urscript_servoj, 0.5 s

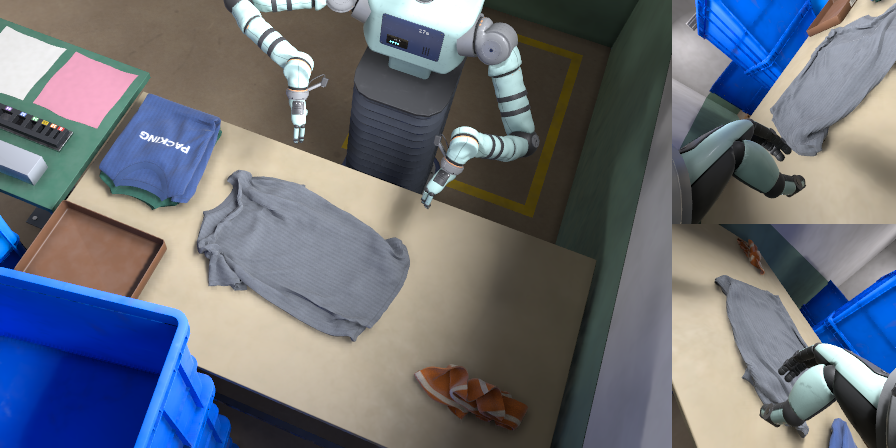R joints 50 80 -55 136 68 -71 79, 404 -218 984, 0 0 -100, 95 32 0, 42, tips 13 12 104, 18 67 105, 3 67 105. L joints 28 40 -14 123 74 -112 62, 462 217 982, 0 0 -100, -97 25 0, 31, tips 13 -18 105, 18 -61 105, 3 -61 105. Torso joints 294. Base. Camera 1520 261 2671, -45 -14 -88, -37 93 5
servoj([0.8766, 1.4037, -0.9646, 2.3772, 1.1955, -1.2462, 1.3715]) # right
rq_move(121) # right
set_thumb([0.013, 0.012, 0.104]) # right
set_index([0.018, 0.067, 0.105]) # right
set_middle([0.003, 0.067, 0.105]) # right
servoj([0.4881, 0.7002, -0.2362, 2.1410, 1.2949, -1.9550, 1.0907]) # left
rq_move(157) # left
set_thumb([0.013, -0.018, 0.105]) # left
set_index([0.018, -0.061, 0.105]) # left
set_middle([0.003, -0.061, 0.105]) # left
set_torso([0.294])
set_base([0.000, 0.000, 0.0000])

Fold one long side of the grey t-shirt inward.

servoj([0.8782, 1.3837, -0.9769, 2.2727, 1.2615, -1.0616, 1.0114]) # right
rq_move(118) # right
set_thumb([0.013, 0.011, 0.104]) # right
servoj([0.5325, 0.6503, -0.2863, 2.0746, 1.2124, -1.9487, 1.1216]) # left
rq_move(178) # left
set_thumb([0.012, -0.019, 0.105]) # left
set_index([0.018, -0.059, 0.106]) # left
set_middle([0.003, -0.060, 0.105]) # left
set_base([0.000, 0.000, 0.0001])
